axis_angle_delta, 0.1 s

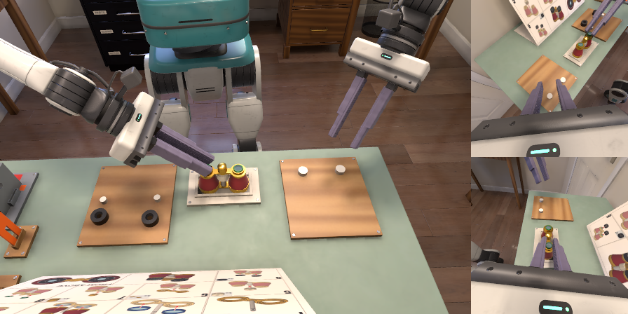R 497 -6 81, 16 76 -63, 98 -21 0, 17. L 496 265 117, 41 -46 -79, -74 -67 0, 34. Base. Camera 890 24 559, -64 5 -76, 11 99 -3

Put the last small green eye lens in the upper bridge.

right position: 0.0 0.0 0.0; rotation: -0.96 0.15 0.22 0.1; gripper: 3.2
left position: 0.0 0.0 0.0
